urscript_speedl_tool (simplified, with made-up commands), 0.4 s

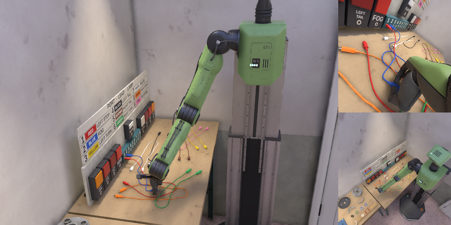R -106 877 1161, -6 100 3, -7 -3 100, 1, tips 18 35 107, 19 57 108, 7 46 62, -10 43 55. Base. Camera 877, -2 39 92, 100 4 0

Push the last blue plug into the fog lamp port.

speedl(in_tool([-0.002, 0.001, 0.005, 0.00, 0.00, 0.00]), a=5)
rq_move(255)
set_thumb([-0.005, -0.033, 0.022])
set_index([-0.008, 0.027, 0.022])
set_middle([0.000, 0.000, -0.002])
set_ring([0.000, 0.000, 0.000])
set_base([0.000, 0.000, 0.000])
